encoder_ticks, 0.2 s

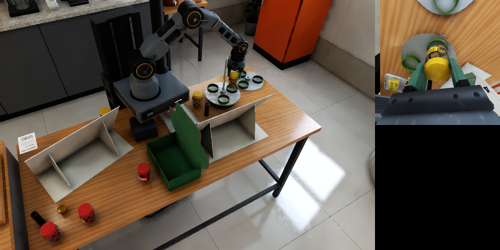R joints -74 44 88 0 48 132, 200 497 957, 0 0 -100, 85 53 0, 51. Torso joints 580. Base. Camera 1053 -457 1864, -55 41 -73, 59 81 0
1203,2549,3051,2046,2595,3552,51,580,0,0,2048

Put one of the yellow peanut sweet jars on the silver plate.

1202,2561,3052,2046,2582,3553,41,581,0,0,2048
